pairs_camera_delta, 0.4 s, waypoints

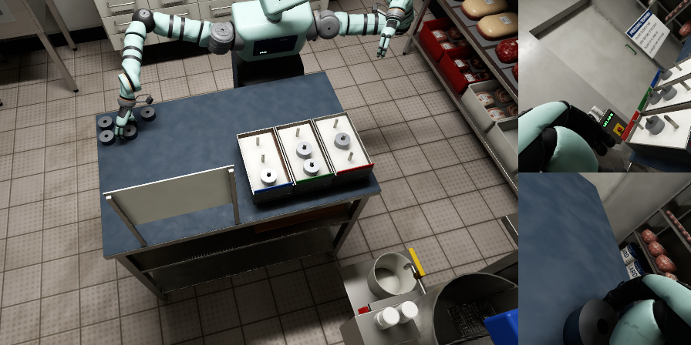R -509 -162 1482, 0 50 87, -50 75 -43, 62, tips 12 2 105, 17 76 105, 3 77 105. L 436 -430 1357, -13 81 57, 29 -52 81, 24, tips 12 -21 105, 18 -57 105, 4 -57 105. Base. Camera 2075, 0 -50 -87

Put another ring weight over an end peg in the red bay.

R: grip=-26 thumb thumb_x=+0 thumb_y=+14 thumb_z=-1 index index_x=+0 index_y=-12 index_z=+0 middle middle_x=+0 middle_y=-9 middle_z=-1 | L: position x=+0 y=+0 z=+0 rotation rx=+0.0 ry=-0.1 rz=+0.0 thumb thumb_x=+0 thumb_y=-1 thumb_z=+0 index index_x=+0 index_y=+0 index_z=+0 middle middle_x=+0 middle_y=+0 middle_z=+0 | base forward=+0 left=+0 turn_left=+0.0
